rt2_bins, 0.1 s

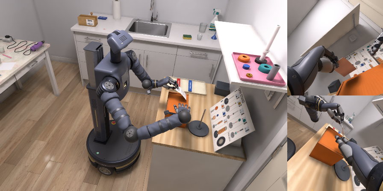R 548 -168 150, -4 25 -97, -2 97 25, 28, tips 56 104 74, 27 143 97, 4 150 106, -18 145 97, -40 123 85. L 490 55 224, 93 7 -37, -37 -3 -93, 0, tips 15 -43 124, 23 -54 125, 7 -53 125, -10 -43 56, -22 -42 51. Base. Camera 509 -1111 1079, -17 75 -64, 96 26 6

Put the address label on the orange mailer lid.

0 128 128 128 128 128 128 182 128 128 128 128 128 128 128 128 128 128 128 128 128 128 128 130 117 126 128 126 128 254 128 128 128 128 128 128 128 128 128 128 128 128 128 128 128 128 128 128
